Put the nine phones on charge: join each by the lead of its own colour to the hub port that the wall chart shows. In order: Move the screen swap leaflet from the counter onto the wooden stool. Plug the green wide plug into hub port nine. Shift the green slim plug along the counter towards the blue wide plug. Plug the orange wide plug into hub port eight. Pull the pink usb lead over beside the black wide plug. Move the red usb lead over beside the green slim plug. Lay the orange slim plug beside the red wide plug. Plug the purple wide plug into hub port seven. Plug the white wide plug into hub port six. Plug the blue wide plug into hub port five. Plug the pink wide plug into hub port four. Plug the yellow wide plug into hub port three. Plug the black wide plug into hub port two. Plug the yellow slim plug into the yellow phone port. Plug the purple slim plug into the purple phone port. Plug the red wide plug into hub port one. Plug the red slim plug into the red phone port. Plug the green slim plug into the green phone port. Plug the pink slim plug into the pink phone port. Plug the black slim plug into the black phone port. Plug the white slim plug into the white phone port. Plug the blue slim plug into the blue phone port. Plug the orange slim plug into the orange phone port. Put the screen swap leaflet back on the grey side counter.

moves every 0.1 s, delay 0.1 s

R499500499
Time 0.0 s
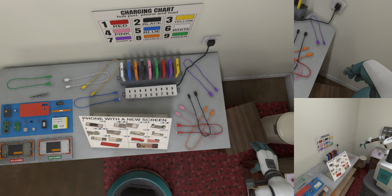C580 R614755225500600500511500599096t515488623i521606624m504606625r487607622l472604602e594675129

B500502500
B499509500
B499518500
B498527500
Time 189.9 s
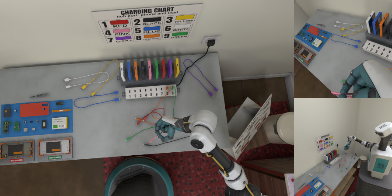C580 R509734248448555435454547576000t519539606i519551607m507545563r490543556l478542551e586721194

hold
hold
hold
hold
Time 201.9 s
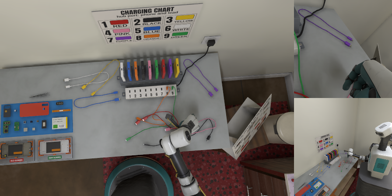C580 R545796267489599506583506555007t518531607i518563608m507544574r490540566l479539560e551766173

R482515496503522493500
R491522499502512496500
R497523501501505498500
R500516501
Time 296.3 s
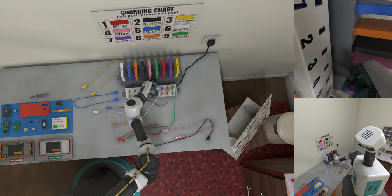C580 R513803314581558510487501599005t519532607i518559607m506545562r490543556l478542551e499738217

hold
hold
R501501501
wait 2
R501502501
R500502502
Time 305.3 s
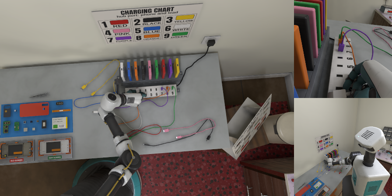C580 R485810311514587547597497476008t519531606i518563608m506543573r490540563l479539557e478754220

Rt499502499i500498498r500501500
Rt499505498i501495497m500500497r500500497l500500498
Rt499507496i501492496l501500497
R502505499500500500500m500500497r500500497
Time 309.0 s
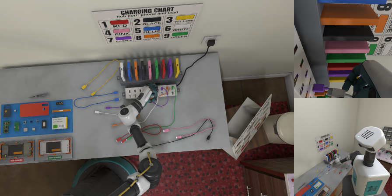C580 R514794308585551514504468595004t519533606i518560607m506545562r490543556l478542551e502738212

R500515512487500499500t500506497i501494497
R500511509490500499500t500508497i501493497
Rt500506497i501494497
R501503502t500505498i501495498
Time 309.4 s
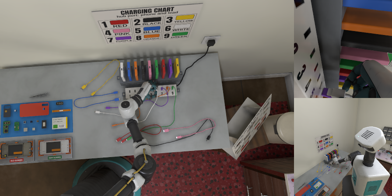C580 R514798312586551505503486599004t519533606i518560608m506545562r490543556l478542551e495744216

hold
hold
R502504504499494503500
R503507507497489505500
R503509505497491504500t500506497i501494497
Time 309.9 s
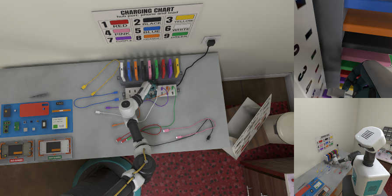C580 R514799313585552507500486599004t519533606i518560608m506545562r490543556l478542551e496743216

R501509503499495502500t500505498
R501506501500498501500
Ri501495498
hold
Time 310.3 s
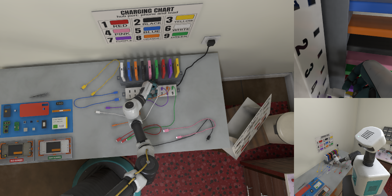C580 R514802314582556513492488599004t519533606i518560608m506545562r490543556l478542551e498741215

hold
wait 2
R502502501
hold
hold
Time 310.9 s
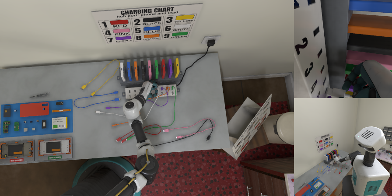C580 R514802314582556513492488599004t519533606i518560608m506545562r490543556l478542551e498741215

hold
R501502500
R500503500
hold
R501503500
hold
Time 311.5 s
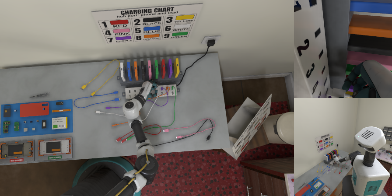C580 R514802314582556513492488599004t519533606i518560608m506545562r490543556l478542551e497741215

R501503500
R501504500
R501504500
R501505501
R501505501
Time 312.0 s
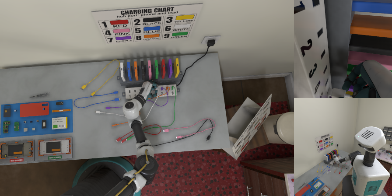C580 R514803314582556513492488599004t519533606i518560608m506545562r490543556l478542551e497742215

Rt500506497i501494497
Rt501507497i501493497
Rt501509496i501492496
Rt501510495i502491495
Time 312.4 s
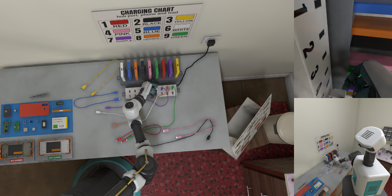C580 R513803314582556513492488599004t518533606i518560608m506545562r490543556l478542551e496743215

Rt502513493i503487493m500500501
R502504499502497500500t503520488i504481488r500499501
R502506498504495501500t503522487i504479486
R502506498503498501500t503523487i503478485
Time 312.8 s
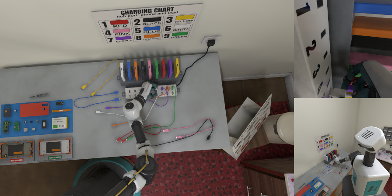C580 R513804314581556517489486598004t518534606i520560608m506545563r490543556l478542551e497743215

R502506499501503500500r500501499
R502506500500508500500t504523486m500500499
R502506500500509500500
R502507499499505500500
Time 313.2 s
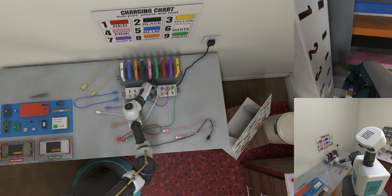C580 R513804314582556513495484599003t517534606i518560608m506545563r490543556l478542551e495744214

R502508498499499501500
R503508498500496501500
R503508498500496500500
hold
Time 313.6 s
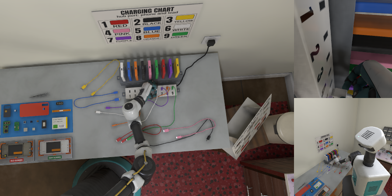C580 R513805314582556514494484599003t517535606i518560608m506545562r490543556l478542551e495745214

hold
R502504500
R502501500t504517491i504482489
R501500500t501506497i501493497
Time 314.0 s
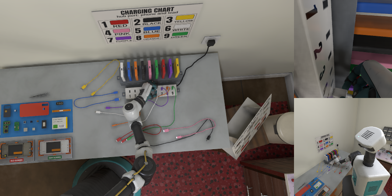C580 R513805314582556515493484599003t517535606i518560608m506545562r490543556l478542551e495745214

Rt499499500i500501500
Rt499497500i500504500
Rt499496500
hold
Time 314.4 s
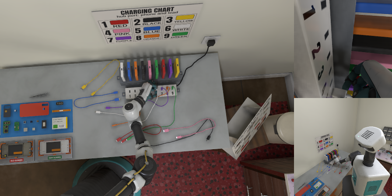C580 R513804314582556515493485599007t517532606i518563609m506545562r490543556l478542551e496744214

Rt500499500i500502500m500499503r500499502l500499501
Rm500499507r500496503l501497503
R502501501t501500500i500500499m500499509r500499505l500498505
R502498502499500500500m500499507r500499503l500499503
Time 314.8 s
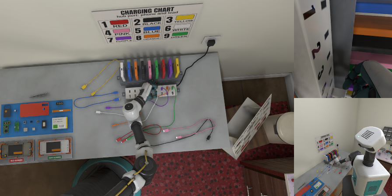C580 R513804314582556515493485599009t517530606i518565608m506544567r490541558l479539553e496744214

R502495502497500499500t500499500m500500505r499501505l500500502
R502493502496500497500r500499505l500501503
R502494502496500497500r500499505
Rr500500502l500500503
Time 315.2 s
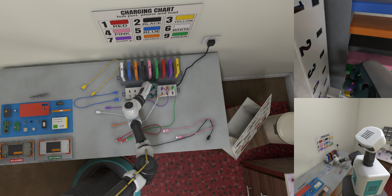C580 R514801314583554512492489599009t517530606i518564608m506543574r490541564l478539557e497742215

R501500501r500500501
Rl501500501
Rt500505500i500495500l501500501
hold
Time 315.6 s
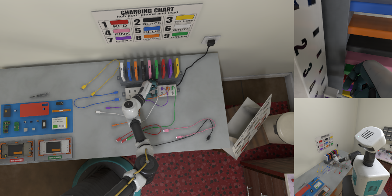C580 R514801314584554512492490599009t517530606i518564607m506543574r490540566l478539559e497741216

hold
Rt500502500i500495500m500500501
hold
Rt500497500i500495500
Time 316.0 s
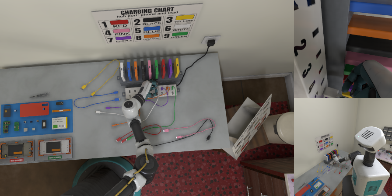C580 R514801314584554512492490599001t517535606i518558608m507543574r490540566l479539560e497741216

Ri500495500
Ri500495500
Ri501495499
Ri501495499
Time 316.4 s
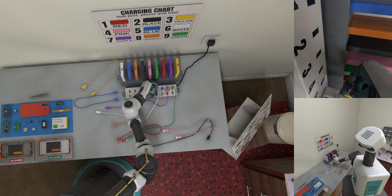C580 R514801314584554512492490599001t517532606i519552608m507543574r490540566l479539560e497742216

Rt501504499i501497498
Rt501513494i502489492m500500497r500500498l500500498
Rt503522488i504483486r500500497
Rt503523486i504481484m500500497l501500497
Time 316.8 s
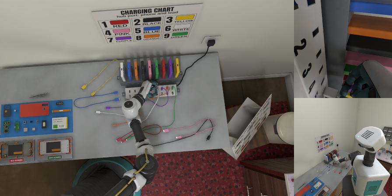C580 R514801314584554512492490599000t518537604i520547605m507543572r490540564l479539558e497742216

Rt503521487i504482485m500500497r500500497
Rt503521487m500500497r500500497l501501498
Rt503521486m500500497r500500497l500500498
Ri505481484m500500497r500500497l500500498
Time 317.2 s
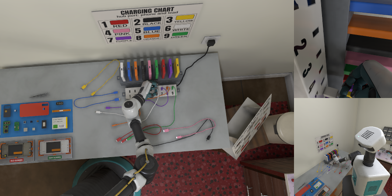C580 R514801314584554512492490599000t518538605i520547606m507544569r490540561l479540556e497741216

R502503500t504522485i505481483m500500497l500500498
Rm500500497r500501497l500501498
R502504500m500500497l500501498
R502506500l500501498
R502507500m500501498r499501499
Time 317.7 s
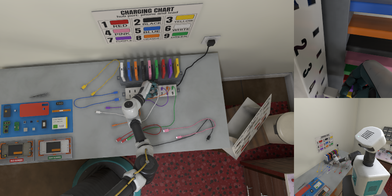C580 R514801314584554512492490599000t518538605i520547606m507544565r490541558l479541553e497742216

R502509499r499501499l500501499
R502511499l500501499
R503512499r500501499
R503513499r500502499
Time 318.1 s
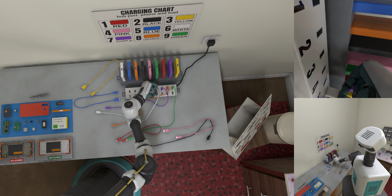C580 R514802314584553512492490599000t518538605i520547606m507545563r490542557l478542551e496743216

R504514498499501501500
hold
hold
hold
